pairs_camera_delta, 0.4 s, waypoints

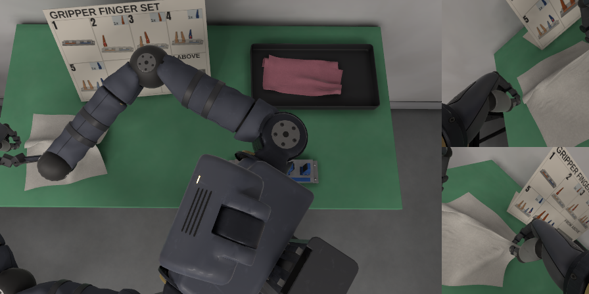R -392 -12 995, 0 25 97, -1 -97 25, 0, tips 15 41 123, 16 57 124, 7 45 63, -10 43 57, -22 41 51. L -591 -9 995, -1 25 97, 1 97 -25, 0, tips 13 -44 124, 17 -54 126, 7 -45 63, -10 -43 57, -22 -42 52. Base. Camera 1040, 0 -25 -97

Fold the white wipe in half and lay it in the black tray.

R: position x=+0 y=+0 z=-1 rotation rx=+0.7 ry=-0.1 rz=+0.6 thumb thumb_x=+0 thumb_y=+4 thumb_z=-1 index index_x=+0 index_y=-4 index_z=-1 middle middle_x=+0 middle_y=-1 middle_z=+0 ring ring_x=+0 ring_y=-1 ring_z=+0 little little_x=+1 little_y=+0 little_z=+0 | L: position x=+0 y=+0 z=+1 rotation rx=+0.2 ry=+0.5 rz=+0.2 thumb thumb_x=+2 thumb_y=-3 thumb_z=-1 index index_x=+1 index_y=+5 index_z=-1 middle middle_x=+0 middle_y=+1 middle_z=+3 ring ring_x=+0 ring_y=+1 ring_z=+2 little little_x=+1 little_y=+1 little_z=+2 | base forward=+0 left=+0 turn_left=+0.0
